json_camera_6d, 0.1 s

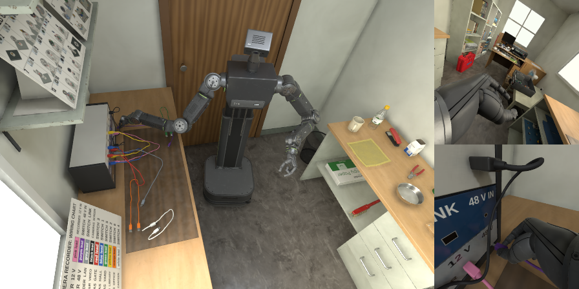R -639 -119 1647, -60 69 41, -42 -71 57, 1, tips 16 30 104, 13 49 105, 6 38 53, -8 36 47, -18 35 43. L 353 150 1330, -76 64 -13, -64 -68 36, 13, tips 13 -21 104, 13 -57 105, 5 -36 63, -8 -34 55, -18 -33 50. Base. Camera 1282, 8 -65 -76
{"right": {"position": [-0.639, -0.119, 1.647], "rotation": [-0.683, -0.164, -0.712, -0.421, -0.707, 0.568], "gripper": 0.001, "thumb": [0.016, 0.030, 0.104], "index": [0.013, 0.049, 0.105], "middle": [0.006, 0.038, 0.053], "ring": [-0.008, 0.036, 0.047], "little": [-0.018, 0.035, 0.043]}, "left": {"position": [0.353, 0.150, 1.330], "rotation": [-0.146, -0.358, -0.922, -0.638, -0.678, 0.364], "gripper": 0.013, "thumb": [0.013, -0.021, 0.104], "index": [0.013, -0.057, 0.105], "middle": [0.005, -0.036, 0.063], "ring": [-0.008, -0.034, 0.055], "little": [-0.018, -0.033, 0.050]}, "base": [0.000, 0.000, 0.000]}

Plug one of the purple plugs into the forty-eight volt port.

{"right": {"position": [-0.640, -0.119, 1.647], "rotation": [-0.682, -0.163, -0.713, -0.424, -0.706, 0.567], "gripper": 0.000, "thumb": [0.015, 0.048, 0.097], "index": [0.016, 0.031, 0.097], "middle": [0.006, 0.038, 0.053], "ring": [-0.008, 0.035, 0.047], "little": [-0.018, 0.034, 0.043]}, "left": {"position": [0.353, 0.150, 1.330], "rotation": [-0.145, -0.357, -0.923, -0.638, -0.679, 0.362], "gripper": 0.013, "thumb": [0.013, -0.021, 0.104], "index": [0.013, -0.057, 0.105], "middle": [0.005, -0.037, 0.062], "ring": [-0.008, -0.034, 0.055], "little": [-0.018, -0.033, 0.049]}, "base": [0.000, 0.000, 0.000]}
